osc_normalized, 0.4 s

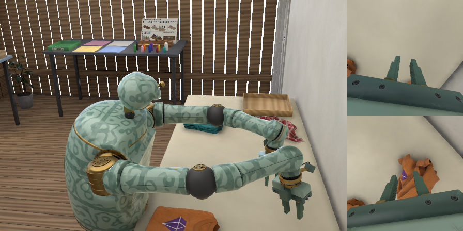R 694 -141 146, 17 5 -98, 78 -62 11, 37. L 640 68 115, 0 -10 -100, 100 1 0, 24. Base. Camera 499 -1158 919, -17 90 -40, 98 18 -3

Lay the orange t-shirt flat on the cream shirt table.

[0.104, -0.150, -0.002, 0.030, -0.058, -0.378, 0.28, 0.000, 0.000, 0.000, 0.000, 0.000, 0.000, 0.56, 0.000, 0.000, 0.000]
